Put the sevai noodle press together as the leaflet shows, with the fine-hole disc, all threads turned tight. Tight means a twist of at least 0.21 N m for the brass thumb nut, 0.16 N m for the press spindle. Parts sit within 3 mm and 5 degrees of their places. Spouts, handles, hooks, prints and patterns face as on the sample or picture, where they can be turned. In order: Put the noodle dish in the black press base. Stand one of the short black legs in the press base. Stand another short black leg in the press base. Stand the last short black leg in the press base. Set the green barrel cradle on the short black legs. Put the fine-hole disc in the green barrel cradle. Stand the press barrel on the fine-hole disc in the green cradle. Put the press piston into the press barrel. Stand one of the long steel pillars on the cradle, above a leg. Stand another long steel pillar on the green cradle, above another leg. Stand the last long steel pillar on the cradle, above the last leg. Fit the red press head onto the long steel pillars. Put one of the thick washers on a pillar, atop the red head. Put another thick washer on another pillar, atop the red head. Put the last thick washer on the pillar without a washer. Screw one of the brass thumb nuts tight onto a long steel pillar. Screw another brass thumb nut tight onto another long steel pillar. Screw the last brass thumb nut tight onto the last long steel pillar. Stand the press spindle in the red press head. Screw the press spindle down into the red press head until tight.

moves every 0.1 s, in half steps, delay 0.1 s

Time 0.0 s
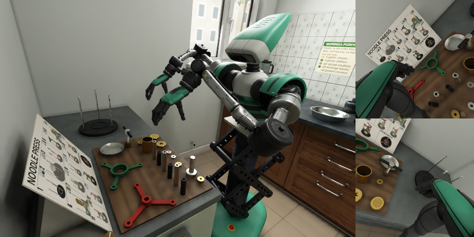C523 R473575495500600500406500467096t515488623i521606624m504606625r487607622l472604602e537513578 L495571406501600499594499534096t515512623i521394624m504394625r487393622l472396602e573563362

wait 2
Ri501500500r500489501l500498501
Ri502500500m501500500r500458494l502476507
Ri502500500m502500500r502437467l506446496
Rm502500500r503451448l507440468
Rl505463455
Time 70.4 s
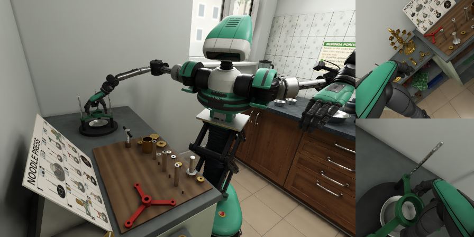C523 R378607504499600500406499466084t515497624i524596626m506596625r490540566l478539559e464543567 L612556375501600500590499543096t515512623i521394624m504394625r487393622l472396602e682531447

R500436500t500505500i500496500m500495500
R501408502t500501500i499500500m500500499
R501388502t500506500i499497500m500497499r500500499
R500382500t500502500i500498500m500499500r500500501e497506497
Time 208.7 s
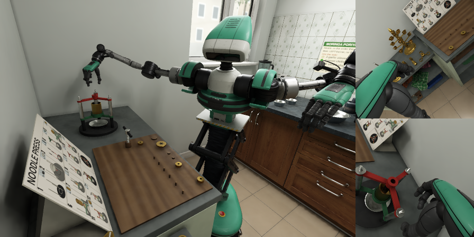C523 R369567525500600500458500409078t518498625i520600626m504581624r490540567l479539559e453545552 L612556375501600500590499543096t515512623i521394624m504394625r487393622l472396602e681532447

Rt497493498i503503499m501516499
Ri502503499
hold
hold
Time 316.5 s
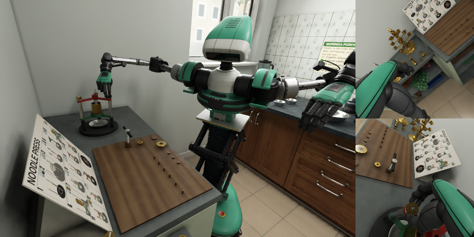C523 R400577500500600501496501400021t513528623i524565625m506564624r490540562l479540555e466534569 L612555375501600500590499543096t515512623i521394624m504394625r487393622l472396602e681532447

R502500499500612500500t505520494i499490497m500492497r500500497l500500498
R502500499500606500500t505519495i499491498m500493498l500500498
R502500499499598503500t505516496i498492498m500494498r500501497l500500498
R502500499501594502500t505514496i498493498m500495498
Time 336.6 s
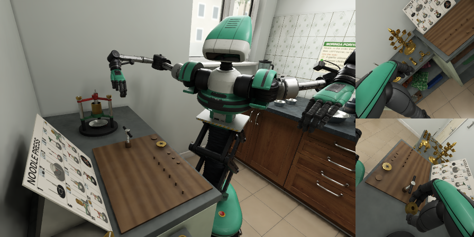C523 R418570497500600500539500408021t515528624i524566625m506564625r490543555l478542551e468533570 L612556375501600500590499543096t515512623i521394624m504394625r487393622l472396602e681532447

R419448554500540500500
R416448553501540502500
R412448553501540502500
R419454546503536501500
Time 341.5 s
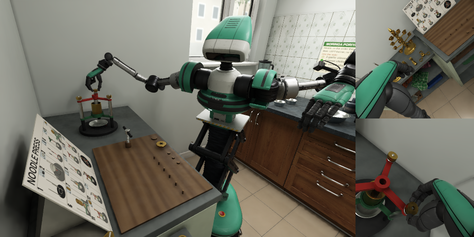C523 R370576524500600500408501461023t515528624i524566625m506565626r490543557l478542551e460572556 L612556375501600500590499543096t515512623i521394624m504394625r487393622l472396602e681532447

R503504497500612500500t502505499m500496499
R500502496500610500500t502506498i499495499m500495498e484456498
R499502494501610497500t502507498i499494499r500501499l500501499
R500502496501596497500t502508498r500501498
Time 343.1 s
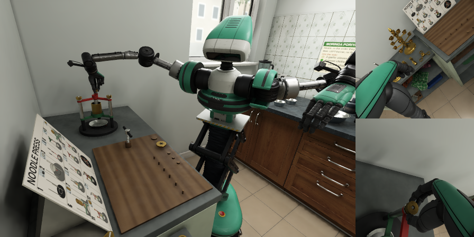C523 R370576524500600500499500600021t515528624i524565625m506562625r489543556l478542551e450524528 L612556375501600500590499543096t515512623i521394624m504394625r487393622l472396602e682532447

R497504508502540499500t502509498m500498500
R497504508500534500500t501506499i499497499m500499500
Rt501502500i500499500
R499502509500500500500t501500500i500501500m500501500
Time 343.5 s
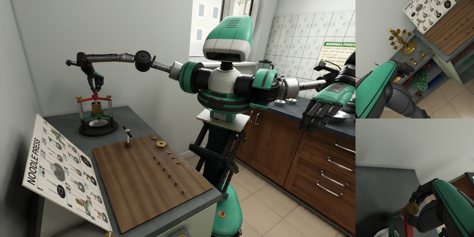C523 R370576524500600500522500597022t514527624i523565625m506563625r489543556l478542551e448531517 L612556375501600500590499543096t515512623i521394624m504394625r487393622l472396602e682532447

R499502507500482500500t502499500i500502500m500502500
R501500506500470500500t502499500i500503500m500503500
R502500504500464500500t501499500i500503500m500503500
R501500502500462500500t501499500i500503500m500503500
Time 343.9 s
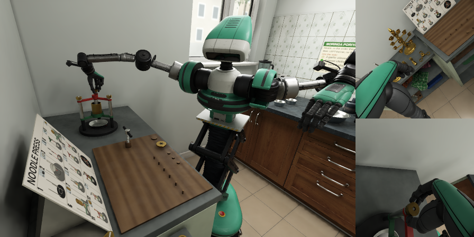C523 R370577525500600500509500600028t515523625i523567625m506565625r489543556l478542551e450525527 L612556375501600500590499543096t515512623i521394624m504394625r487393622l472396602e681532447

R500500500500462500500t500499499
R499500498500462500500
R501500497500462500500
R502500499500462500500t500501500m500503500r500500503l500499503
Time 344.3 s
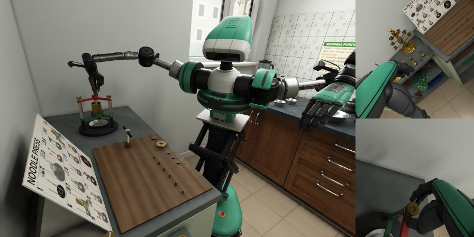C523 R370577525500600501483500599031t515523624i523569625m507567625r489543556l478542551e452523537 L612556375501600500590499543096t515512623i521394624m504394625r487393622l472396602e681532447

R502500499498460501500i500501500r500499504e515500550
R499500498498460501500r500498507l501498506
R501500497500460500500l501499503
R501500497500456500500r500501503l500500503e516508548
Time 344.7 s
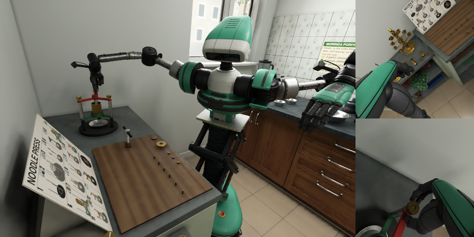C523 R370577525501600500457500590032t515523624i523570625m507570625r490541562l478540556e455524546 L612556375501600500590499543096t515512623i521394624m504394625r487393622l472396602e681532447

R500500496498438501500r500500502l500500502e528486551
R500502496498422501500r500500502e540470552
R504500498498408501500
R504500498497396499500r500499501l501500501e548486562
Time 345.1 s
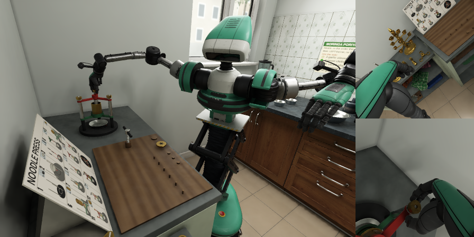C523 R370578524501600500422500562032t515523624i523570625m507570625r490541565l478540558e462520557 L612556375501600500590499543096t515512623i521394624m504394625r487393622l472396602e681532447

R502500499497390499500
R498498501498392501500
R498498501497396503500l500499501
R498496501497400503500
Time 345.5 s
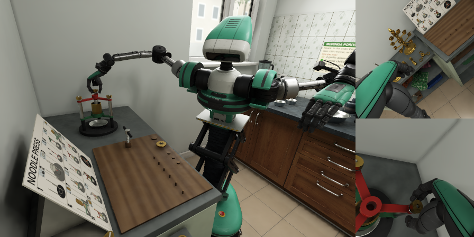C523 R370578524502600500400502493032t515523624i523570625m507571625r490540566l479540559e469524567 L612556375501600500590499543096t515512623i521394624m504394625r487393622l472396602e681532447

R498496501499400503500
R498496501501396502500
R497496503501392502500m500499500
R497496503499408503500t500503500i500496500m500495500
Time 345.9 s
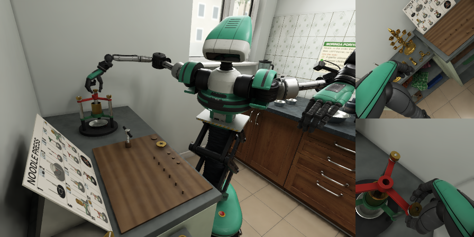C523 R370578524501600500428501431032t515523624i523570625m507570625r490540566l478539560e463537566 L612556375501600500590499543096t515512623i521394624m504394625r487393622l472396602e681532447

R499498503498434501500m500495500
R499498503501454502500t500503501i500496500m500495500
R500496504501462502500t500502500i500499500m500499500
R496496506502462504500t500511497i500496499m500496498r500501498l501501498
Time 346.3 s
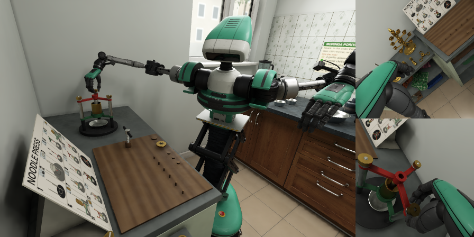C523 R370577525501600500465500406026t516525625i523566625m506565625r490540566l478539560e455545555 L612556375501600500590499543096t515512623i521394624m504394625r487393622l472396602e681532447

R495496509503464503500t501519494i499493498m499492496r500500497
R499498503503474501500t500516495l501501497
R500496500502490499500t498516495i499491497m499490496r500500497
R501498502502510499500i499491498m500491497r500500497l501500498
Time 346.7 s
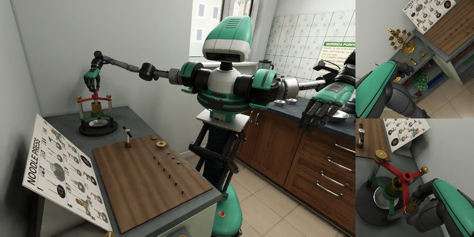C523 R370577525500600499485499401022t518528624i523565625m506565625r490540563l479540557e450547544 L612556375501600500590499543096t515512623i521394624m504394625r487393622l472396602e681532447

R501502502502526499500i499492498r500500497l500500498
R502502499502536499500r500500497l500500498
R501502497502538499500t499515496i499494498l500500498
R500504496501538497500t500514496m500492497r500501497l500501498
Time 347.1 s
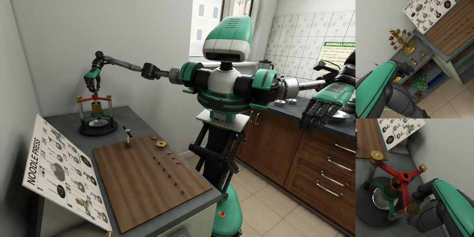C523 R370577525501600500469500405021t515528624i523563625m506565625r490540559l479540554e456545556 L612556375501600500590499543096t515512623i521394624m504394625r487393622l472396602e681532447

R500506496501540497500t502514497i499496499l500501498
R500506496501560497500t503513497l500501498
R503508497502586499500i500498500m500493498r500501499
R504510498502602499500m500494498l500501499
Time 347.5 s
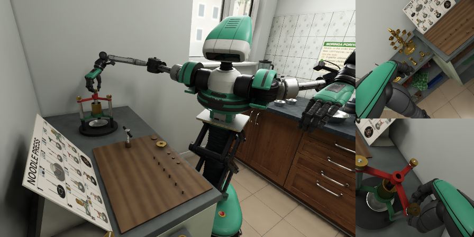C523 R370577525501600500445501417022t513527624i523562624m506564625r490541557l478541552e461537563 L612556375501600500590499543096t515512623i521394624m504394625r487393622l472396602e681532447

R506510498502604499500t504513497r500501499
R504510498501602497500t504510497m499494498r500501499e524404475
R504512498501600497500t503508498r500501499
R504512500503600497500
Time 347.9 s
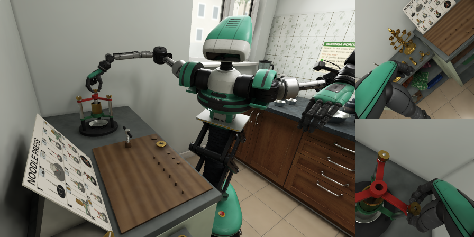C523 R370577525501600499402501480021t515530623i524564625m506567625r490542556l478542551e470515563 L612556375501600500590499543096t515512623i521394624m504394625r487393622l472396602e681532447

R504512500504606498500t502508498i499495498m500490497
R505510502504614498500t502508498i499493498m500489497e473454401
R503504503504618498500m500488496e462474392
R502498506504620500500t500507498i499493498m500492497
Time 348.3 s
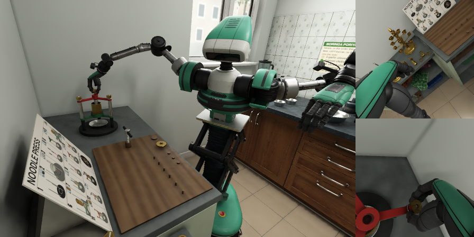C523 R370578524501600499409501541017t517532623i524564625m506564625r490543556l478542551e467507550 L612556375501600500590499543096t515512623i521394624m504394625r487393622l472396602e681532447

R502496506504620500500t498506499m500493498
R503496507504618500500i498495499m500495499
R505496507504584498500t497506499i499497499m500497499
R506496504504540498500t497505499i499499500m500499499r499501499l500500499
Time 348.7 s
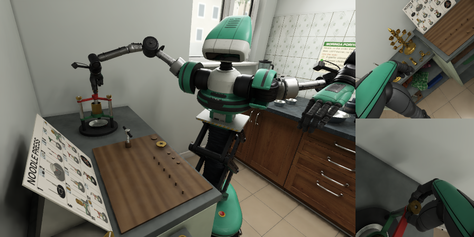C523 R369577524500600499467501594017t518530624i524562624m507562625r490543556l478542551e457510530 L611556375501600500590499543096t515512623i521394624m504394625r487393622l472396602e681532447

Rt498499500i500502500m500502500r500500501l501500500
Rt498498500r500499504l501499503
Rt498500500i500501500r500498505l501498505
R501496502501506502500t498506499i500499500m499498500r500499504
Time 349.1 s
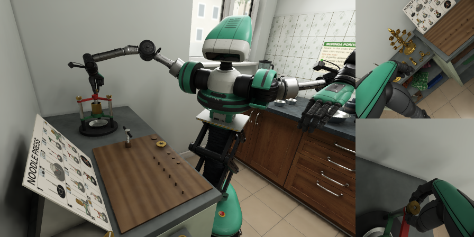C523 R370577525501600500484500599023t517526624i524564625m507563625r490542558l478541553e455514526 L612556375501600500590499543096t515512623i521394624m504394625r487393622l472396602e681532447

R498494501501518502500t499511498i499497500m499496499r500500501l500500501
R497492499503530501500r500501498l500501498
R497490499503536501500i500496499
R497488497501538502500t502507498i500497499r500501497l500501498
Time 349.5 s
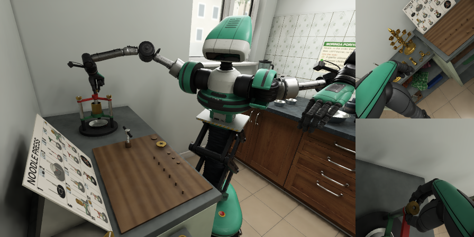C523 R370577524500600500498500600021t514527625i523564625m506561625r490542559l478541554e452518521 L612556375501600500590499543096t515512623i521394624m504394625r487393622l472396602e681532447

R497486497501540502500t504505499i500498500m500499500r500500499
R498486496502534504500t502503500i500499500m500499500
Rt500501500i500499500r500500501l500499501
R499496498501498502500t499500500i500500499m500499499r500500501
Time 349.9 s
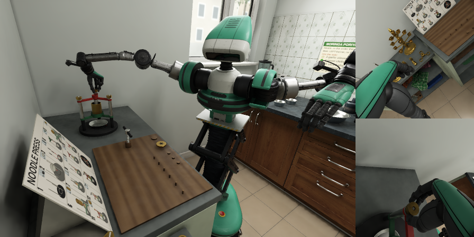C523 R370575524499600500520500598023t514526625i524565626m506563626r490542558l478542552e449527514 L612555375501600500590499543096t515512623i521394624m504394625r487393622l472396602e681532447

R500498500500478500500t499499500i499501500m500500499
R502498499500468500500t500498500i499501500m500500499e519442529
R502498499500462500500t500497500i500502500m500501499
R500498500500462500500i500504499m500505499r500500502l501500502
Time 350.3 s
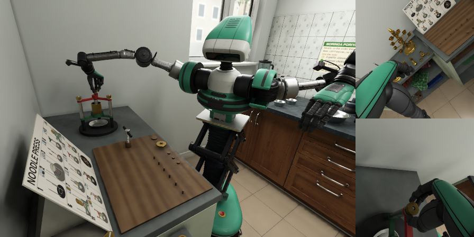C523 R370575524499600500510500599026t513525625i523567626m506565625r490542559l478541553e451521517 L612556375501600500590499543096t515512623i521394624m504394625r487393622l472396602e681532447

R499498498500462500500t501498500i500504500m500507500r500500503l501498503
R500500500500452500500i500503500m501506500r500501503
R500500500500424500500t501500499i500501500m501502500r500500502l501499503
R501500502500398500500i500499500r500500502e551446593
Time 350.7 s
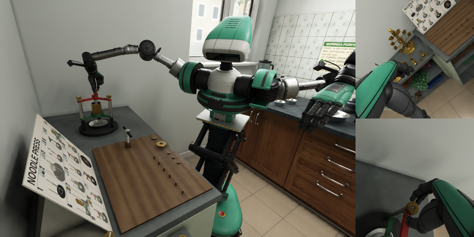C523 R369575524499600501482499598034t514523625i523571625m506571625r490542561l479539556e455512525 L612556375501600500590499543096t515512623i521394624m504394625r487393622l472396602e681532447

R503500501500384500500i500499500m500499500
R504498500500382500500t501500500r500500502l500500502e553482608
R502500499498382501500r500499501
R500500500498386501500e537530602
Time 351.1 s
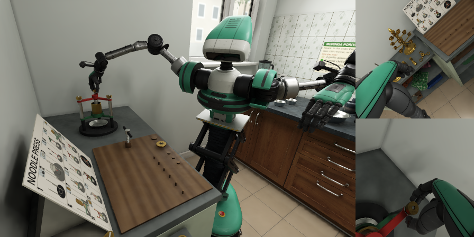C523 R370575525500600501420499560033t514523624i523570625m507571625r490542564l479539558e465505544 L612556375501600500590499543096t515512623i521394624m504394625r487393622l472396602e681532447

R498500501498394501500r500499501
R499498503501400502500
R499498503501402502500
R498496501500402500500r500499501
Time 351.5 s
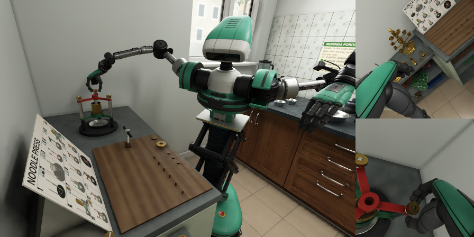C523 R370576525499600501402500482033t515523624i523570625m507571625r490541565l479539560e470519566 L612556375501600500590499543096t515512623i521394624m504394625r487393622l472396602e681532447

R498498501500398500500
R498498501500392500500
R498498501501400502500t500504500i500495500m500496500
R500498500501426502500
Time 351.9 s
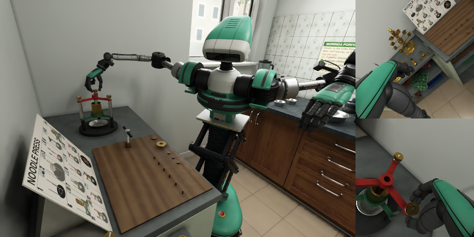C523 R370576525500600501436501423032t515523624i523570625m507571625r490540566l479539560e462537564 L612556375501600500590499543096t515512623i521394624m504394625r487393622l472396602e681532447

R501500502501448502500i500495500m500496500
R499498503501458502500t500501500i500499500m499500500
R498500505500462500500t500508498i500496499m500497499r500500499l500500499
R498504505502468499500t501517495i499492497m500493497r500500497l501500497
